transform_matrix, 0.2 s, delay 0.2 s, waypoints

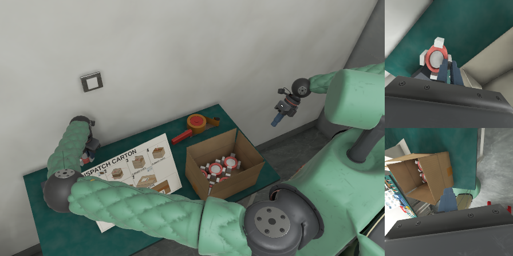R 475 -395 270, 7 50 -86, -12 -86 -50, 0. L 929 339 150, 0 -2 -100, -90 -44 1, 8. Base. Camera -6 591 1375, 48 -45 -75, -65 -76 5
right matrix: 0.991 -0.118 0.070 0.475 -0.137 -0.857 0.497 -0.395 0.002 -0.502 -0.865 0.270; gripper: 0.000
left matrix: 0.444 -0.896 0.002 0.929 -0.896 -0.444 -0.017 0.339 0.016 0.005 -1.000 0.150; gripper: 0.008
base: 0.000 0.000 0.000

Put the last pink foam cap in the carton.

right matrix: 0.991 -0.117 0.071 0.475 -0.137 -0.857 0.497 -0.395 0.002 -0.502 -0.865 0.270
left matrix: 0.215 -0.977 -0.006 0.907 -0.976 -0.214 -0.028 0.312 0.026 0.012 -1.000 0.210
base: 0.000 0.000 0.001
